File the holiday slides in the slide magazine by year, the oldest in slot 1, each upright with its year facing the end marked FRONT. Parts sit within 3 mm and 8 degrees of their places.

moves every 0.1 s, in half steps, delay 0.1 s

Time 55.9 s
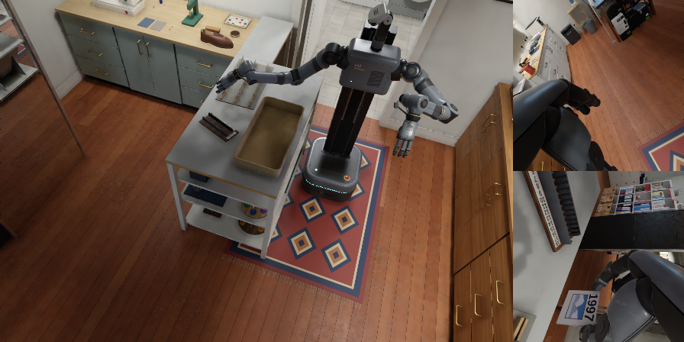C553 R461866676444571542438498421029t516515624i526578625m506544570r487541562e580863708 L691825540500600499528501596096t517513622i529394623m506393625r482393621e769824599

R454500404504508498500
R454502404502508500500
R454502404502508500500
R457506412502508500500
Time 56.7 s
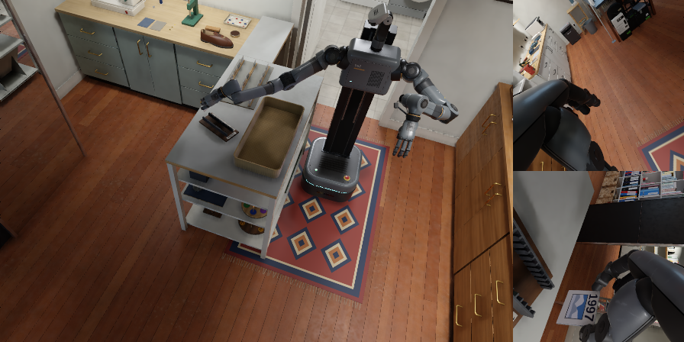C553 R444868641451570551429502429029t516515624i526578625m506544570r487541562e562845674 L691825540500600499528501596096t517513622i529394623m506393625r482393621e769824599

hold
hold
hold
R503502506498504502500
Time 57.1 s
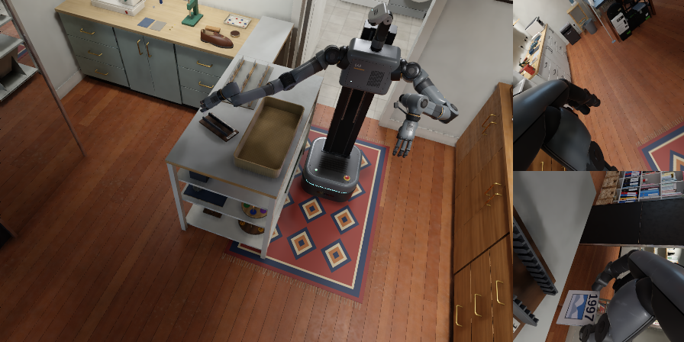C553 R443870640450571551430501429029t516515624i526578625m506544570r487541562e562844672 L691825540500600499528501596096t517513622i529394623m506393625r482393621e769824599

R505504512498506504500
R505512508
R502522502
R500530500
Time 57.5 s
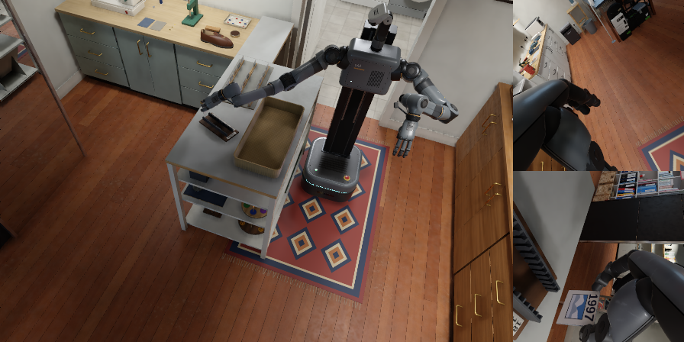C553 R444871642450570551428500431029t516515624i526578625m506544570r487541562e563846674 L691825540500600499528501596096t517513622i529394623m506393625r482393621e769824599

R500530500
R500526500
R500518500
R500510500498502502500
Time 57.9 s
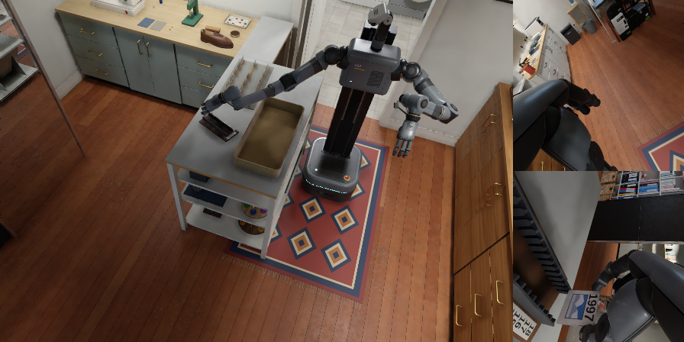C553 R444877641450570551428500431029t516515624i526578625m506544570r487541562e564847673 L691825540500600499528501596096t517513622i529394623m506393625r482393621e769824599

R500506500496502504500
R502506500493500507500
R504508504491500509500
R505514508491500509500
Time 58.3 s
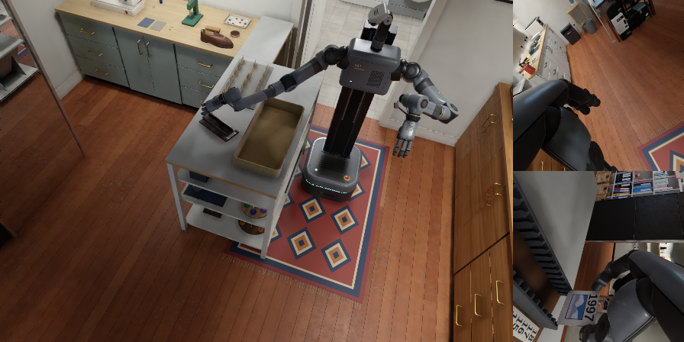C553 R444878641448570549428494431029t516515624i526578625m506544570r487541562e564848674 L691825540500600499528501596096t517513622i529394623m506393625r482393621e769824599

R503516508491500507500
R503520506492500505500
R502522502496500504500
R502518500
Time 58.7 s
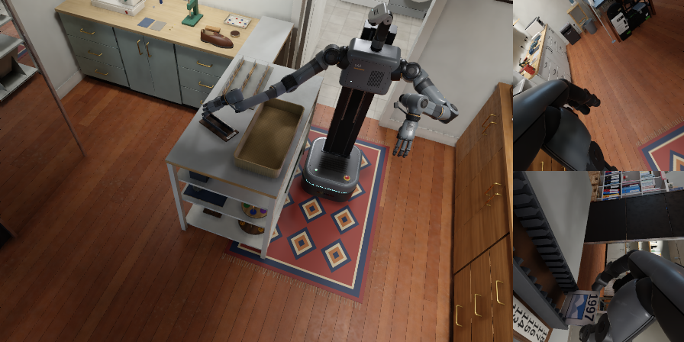C553 R445881643445570545428487432029t516515624i526578625m506544570r487541562e567852678 L691825540500600499528501596096t517513622i529394623m506393625r482393621e769824599

R502514500
hold
hold
Rt502503500i500496500
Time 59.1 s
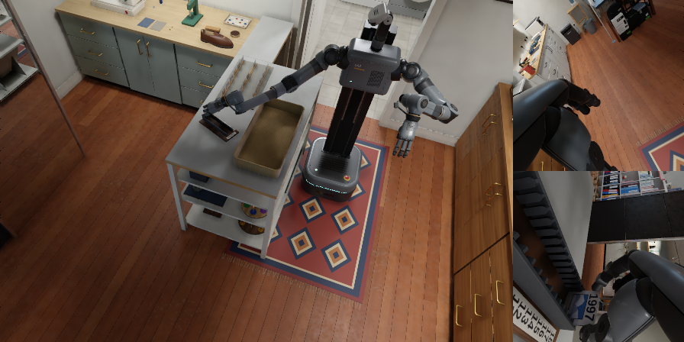C553 R445883642444570545428486432029t516515624i526578625m506544570r487541562e568853678 L691825540500600499528501596096t517513622i529394623m506393625r482393621e769824599

hold
Rt501502500i499497500
Rt500501500i500499500
Rt499499500i500501500
Rt499498500i500501500
Rt500498500i500502500
Rt500497500i500503500
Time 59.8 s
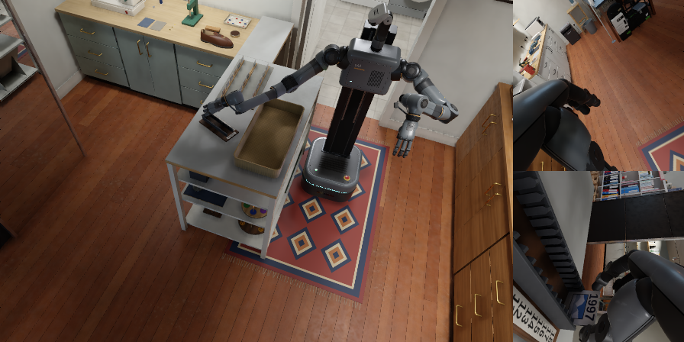C553 R445883643444570545428486432031t516514624i526579626m506544570r487541562e568853678 L691825540500600499528501596096t517513622i529394623m506393625r482393621e769824599

Rt500497500
Rm500500502r500500502
Rm500500503r500499503
R500502500498500500500m500500504r500499503e508504481
Rt501500500r500500502e514506462
R500502498m500500502r500500502e517504454
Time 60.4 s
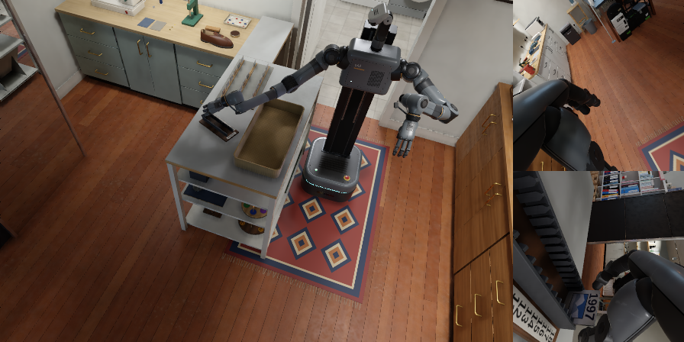C553 R445883643444570544428486432035t516511624i527582626m506544573r487540565e568854677 L691825540500600499528501596096t517513622i529394623m506393625r482393621e769824599

Re515500452
Re515498452
R500502500i500499500e513494454
Re511488455
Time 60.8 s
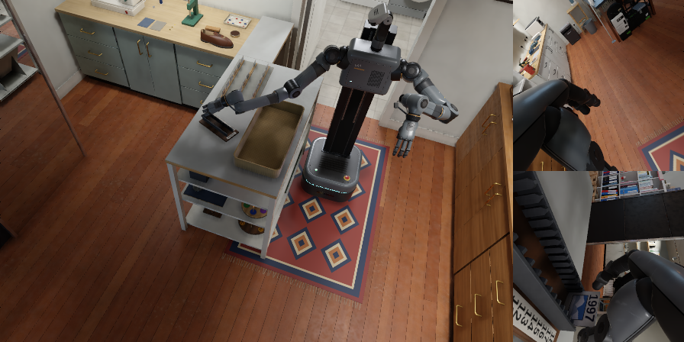C553 R445883643444570544428486432035t517511624i527582626m506544575r487540567e572854667 L691825540500600499528501596096t517513622i529394623m506393625r482393621e769824599

Re509484455
R502490500
R504470502
R509446513
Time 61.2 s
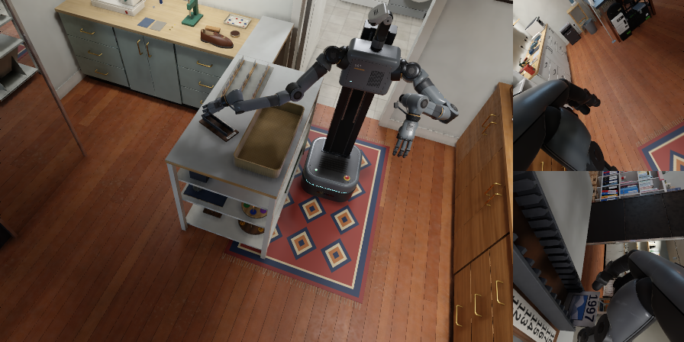C553 R445883643444570544428486432035t517511624i527581626m506544575r487540567e574852658 L691825540500600499528501596096t517513622i529394623m506393625r482393621e769824599

R519428524
R530420539
R541418548500498500500
R549426561
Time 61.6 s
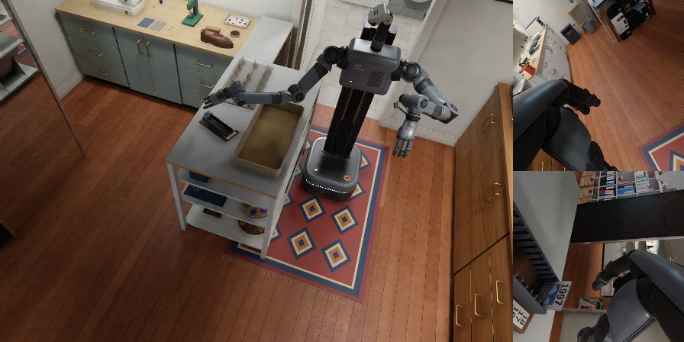C553 R449868648444570544428485432035t517511624i527581626m506544575r487540567e577855658 L691825540500600499528501596096t517513622i529394623m506393625r482393621e769824599

R556438571
R560454578502494498500
R565468584502486498500e525532532
R569482587500482498500e528534537
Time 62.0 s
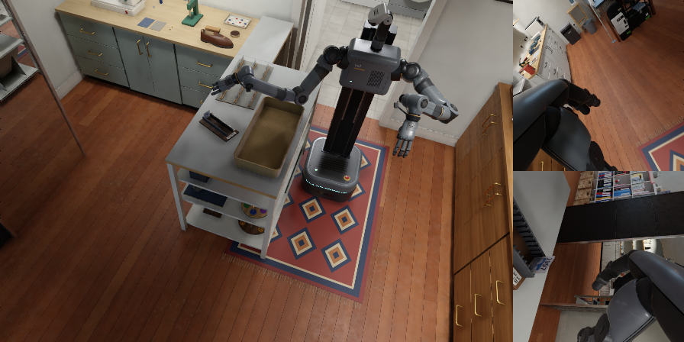C553 R461854662443570543430486430035t517511624i527581626m506544575r487540567e583861662 L691825540500600499528501596096t517513622i529394623m506393625r482393621e769824599

R571492589500484498500e531534543
R570498589502486498500e531532547
R570502589502488498500e529528547
R570504589500488498500e529524549
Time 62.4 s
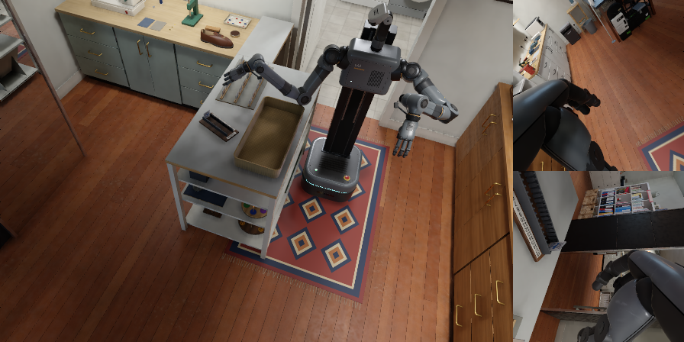C553 R476851680438570536439486422035t517511624i527581626m506544575r487540567e590869671 L691825540500600499528501596096t517513622i529394623m506393625r482393621e769824599

R570504589500488498500e527522547
R570502589500488498500e522514534
R572502589500488498500e517512532
R570504589500488498500e516512543
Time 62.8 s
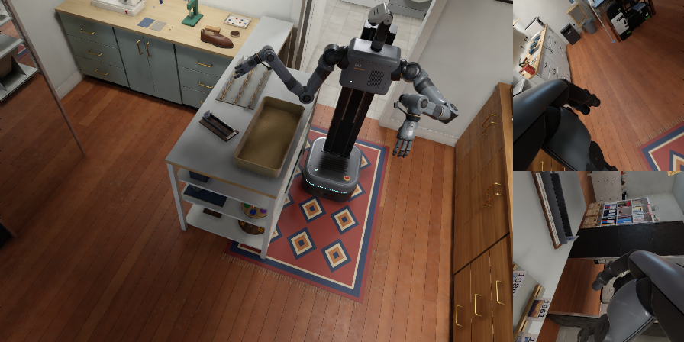C553 R491851699435570531447487417035t517511624i527581626m506544575r487540567e596873680 L691825540500600499528501596096t517513622i529394623m506393625r482393621e769824599

R570504591500488498500e515510551
R570504591500488498500e515506553
R569506589500488498500e513504553
R569516587500486498500e515504553
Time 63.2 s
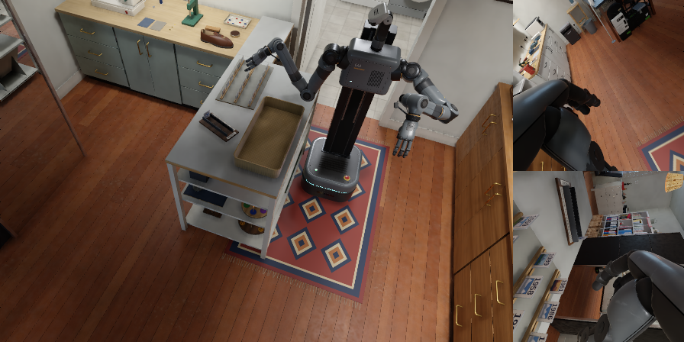C553 R506852718433570525455487412035t517511624i527581626m506544575r487540567e601876689 L691825540500600499528501596096t517513622i529394623m506393625r482393621e769823599

R567526586500484498500e530504561
R563544582500488498500
R558560574
R551578561
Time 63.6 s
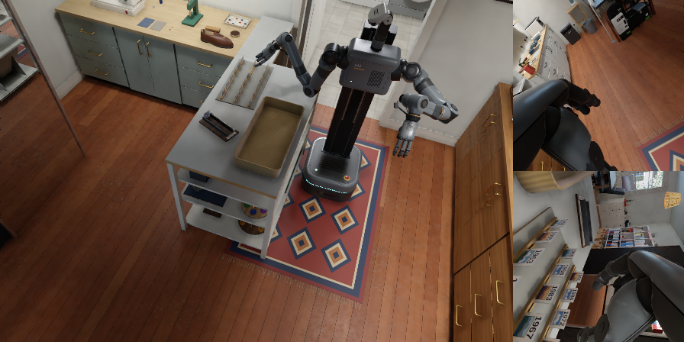C553 R520857736431570518464488408035t517511624i527581626m506544575r487540567e608877700 L691825540500600499528501596096t517513622i529394623m506393625r482393621e769824599

R541588550
R530582537e531506491
R521566526e517504490
R509540513
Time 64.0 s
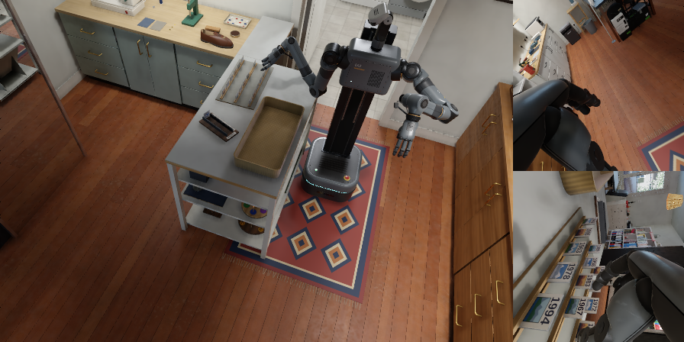C553 R530874747431570518464488407035t517511624i527581626m506544575r487540567e617878700 L691825540500600499528501596096t517513622i529394623m506393625r482393621e769824599

R502518504
hold
hold
R502514502
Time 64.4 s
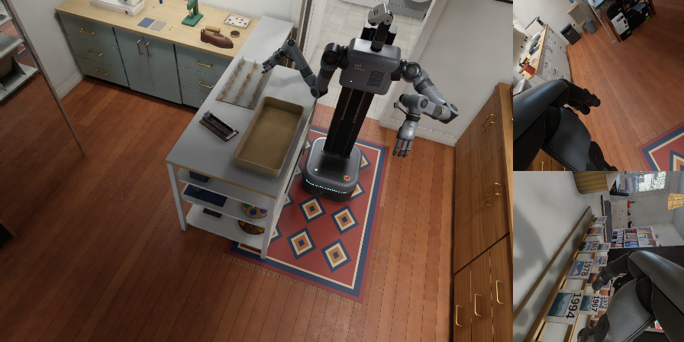C553 R531879749431570518464488407035t517511624i527581626m506544575r487540567e619878699 L691825540500600499528501596096t517513622i529394623m506393625r482393621e769824599

R502528502500502500500
R502532502
R500528500
R500518500
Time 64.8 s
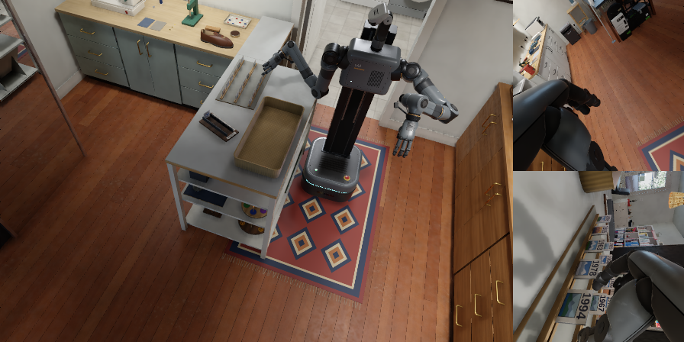C553 R531883749431570518463488408035t517511624i527581626m506544575r487540567e620879698 L691825540500600499528501596096t517513622i529394623m506393625r482393621e769824599

hold
hold
hold
R502500500e489500495
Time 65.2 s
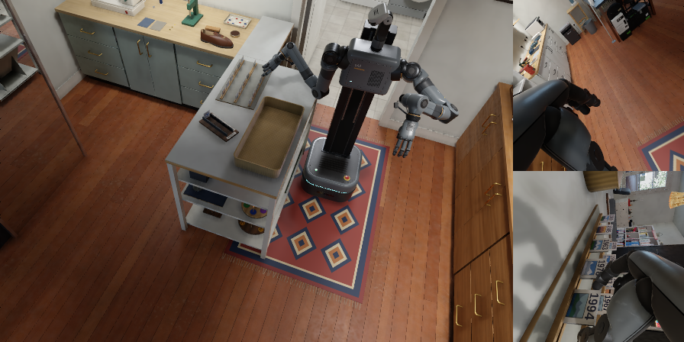C553 R531885749431570518463488408035t517511624i527581626m506544575r487540567e621879697 L691825540500600499528501596096t517513622i529394623m506393625r482393621e769824599

Re483500492
R502500500
hold
hold
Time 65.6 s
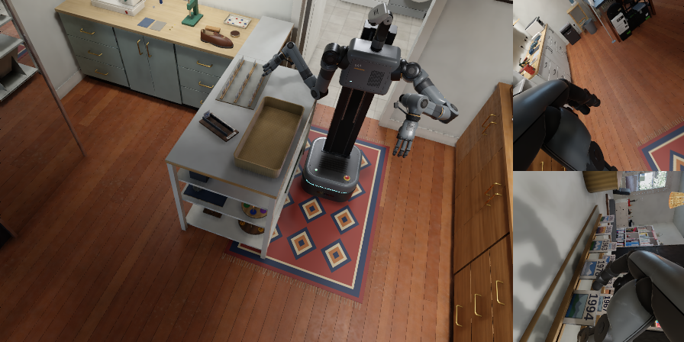C553 R531885749431570518463488408035t517511624i527581626m506544575r487540567e619879696 L691825540500600499528501596096t517513622i529394623m506393625r482393621e769824599

hold
hold
hold
hold
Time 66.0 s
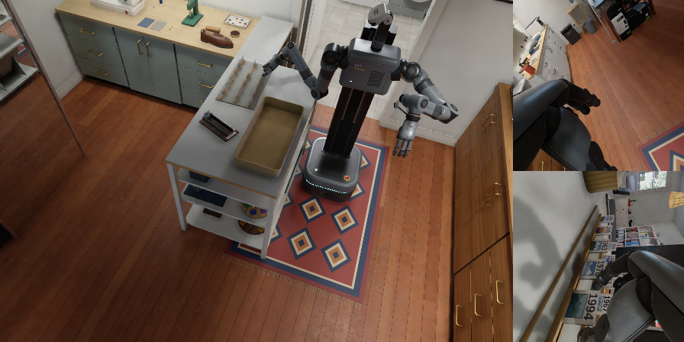C553 R532885749431570518463488408035t517511624i527581626m506544575r487540567e619879696 L691825540500600499528501596096t517513622i529394623m506393625r482393621e769824599

hold
hold
hold
hold
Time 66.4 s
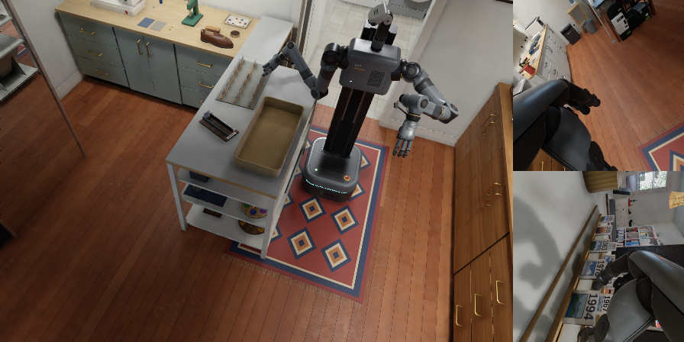C553 R532885749431570518463488408035t517511624i527581626m506544575r487540567e619879696 L691825540500600499528501596096t517513622i529394623m506393625r482393621e769824599

Rt500501500i500498500
Rt500504500i500495500
hold
Rt500504500i500495500
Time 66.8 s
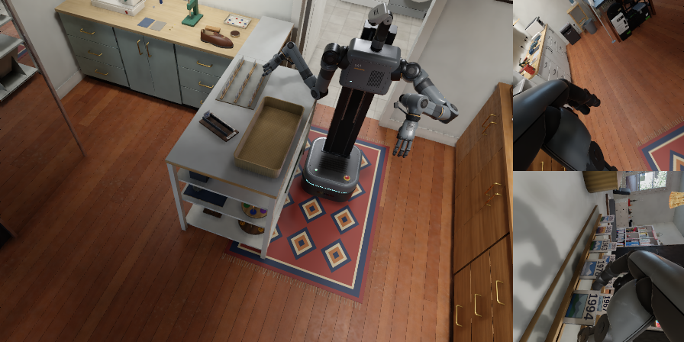C553 R532885749431570518463488408033t517512624i526579626m506544575r487540567e619879696 L691825540500600499528501596096t517513622i529394623m506393625r482393621e769824599

Rt500500499i500497499
Rt500502500i500495499m500500499r500500499
R500500500t500503500m500500497r500500497
R498488500t500505500
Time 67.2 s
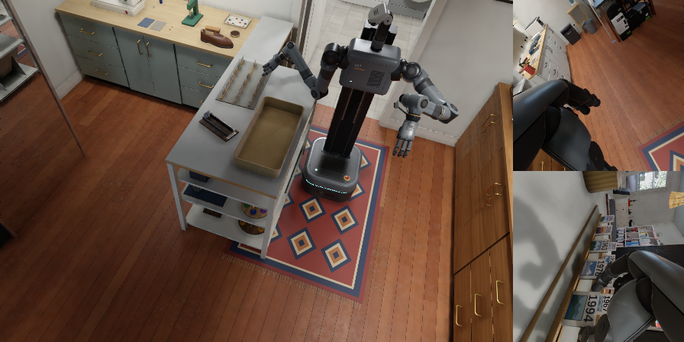C553 R532885749431570518463488408031t517513623i526576625m506544574r487540567e619879696 L691825540500600499528501596096t517513622i529394623m506393625r482393621e769824599

R496472500m500500497r500500497
R488454501t501504500r500501498
R474442503e464494526
R456442486500502500500e455492517
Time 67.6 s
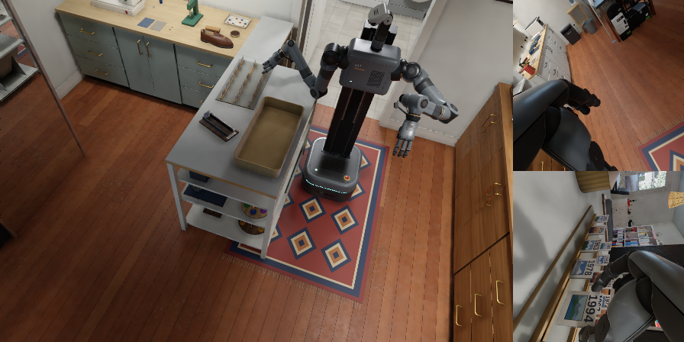C553 R530879749431570518463488408030t516513624i526576625m506544571r487540563e617878698 L691825540500600499528501596096t517513622i529394623m506393625r482393621e769824599

R442450462500504500500e456494499
R435468436502506500500e465496475
R435486418504508498500e477500456
R436496410504510500500e483500448
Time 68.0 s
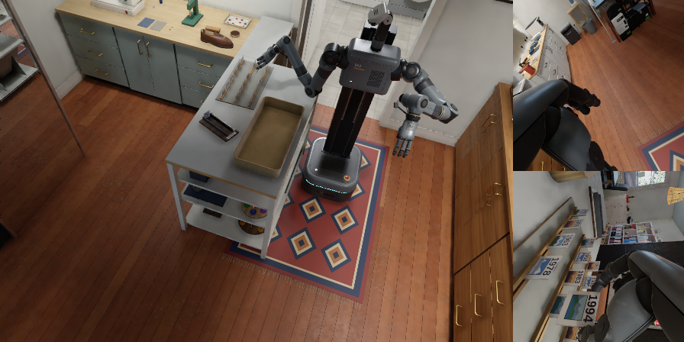C553 R519868742432571520461489409030t517513624i526576625m506544571r487541562e609877698 L691824541500600499528501596096t517513622i529394623m506393625r482393621e769824599

R438500410502510500500e482498446
R439500412502510500500e481494448
R437500412502510500500e479490450
R437500412504508500500e477488450
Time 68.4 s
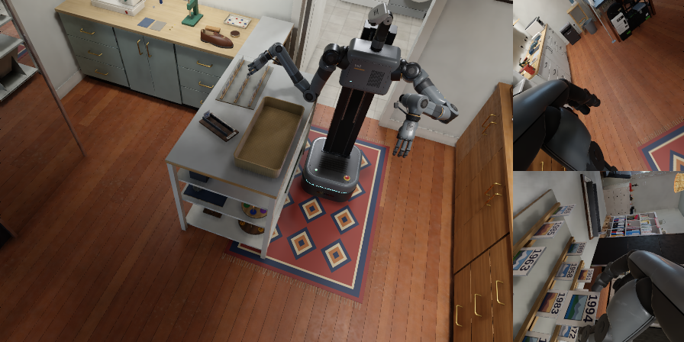C553 R506867723435571527454491412030t517513624i526576625m506544571r487541562e605877686 L691825540500600499528501596096t517513622i529394623m506393625r482393621e769824599

R437498412504508500500e475486450
R438500410502510500500e475484450
R438500410502510500500e475482452
R439500412504508500500e471480455
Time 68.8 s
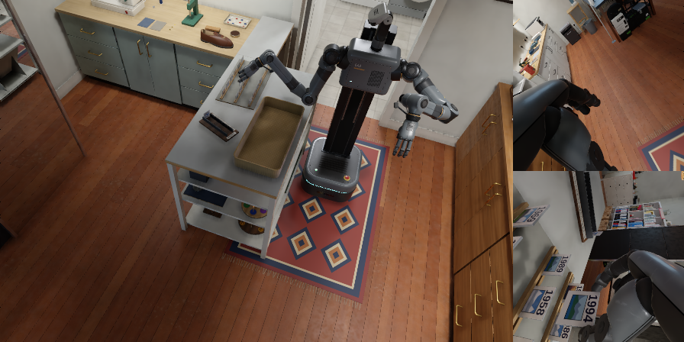C553 R492866704438571533448493415030t517513624i526576625m506544571r487541562e600874675 L691825540500600499528501596096t517513622i529394623m506393625r482393621e769824599

R439498412504508500500e469476455
R439500412502510500500e469472455
R439500412502510500500e467468455
R437500412502510500500
